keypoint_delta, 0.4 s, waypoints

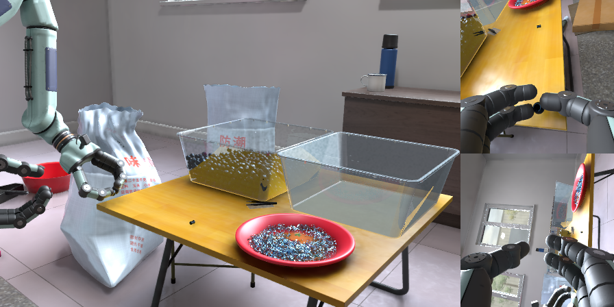R -367 282 827, 88 -18 44, 16 98 8, 23, tips 0 -23 176, 15 22 178, -15 22 178. L -300 409 1145, 73 64 -23, -49 25 -84, 5, tips 0 15 158, 15 -9 159, -15 -16 160. Camera 442, 0 25 97, 100 -1 0

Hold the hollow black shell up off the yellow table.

R512515511494480493495486509t500500500i500500500m500500500 L507455486496500491494501481t500499499i500500500m500503499
